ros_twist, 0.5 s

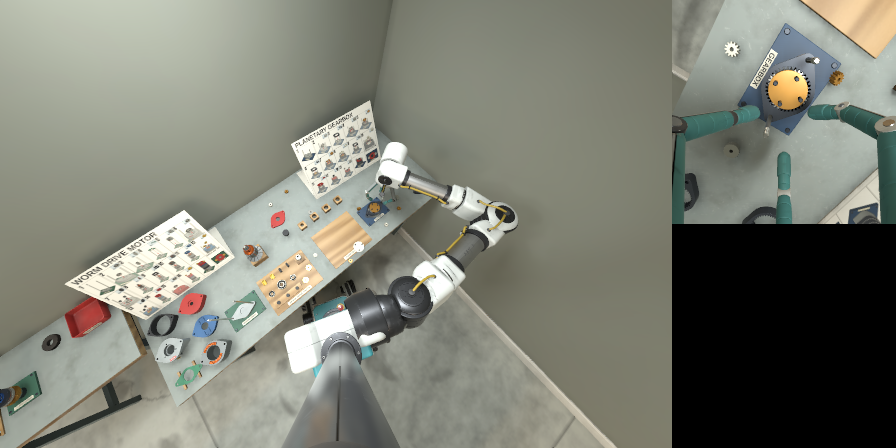R 477 -371 93, 0 0 -100, 92 39 0, 58, tips 0 -36 200, 31 17 200, -30 17 200. Base. Camera 84 -28 1012, 34 -11 -93, -33 -94 0

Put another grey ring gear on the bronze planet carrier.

twist: {linear: {x: 0.132, y: -0.139, z: -0.026}, angular: {x: -0.04, y: -0.02, z: 0.14}}
gripper: {position: 0.069}
thumb: {thumb_x: 0.000, thumb_y: -0.008, thumb_z: -0.001}
index: {index_x: 0.009, index_y: 0.005, index_z: 0.000}
middle: {middle_x: -0.007, middle_y: 0.004, middle_z: 0.000}
cmd_vel: {linear: {x: 0.000, y: 0.000}, angular: {z: 0.000}}
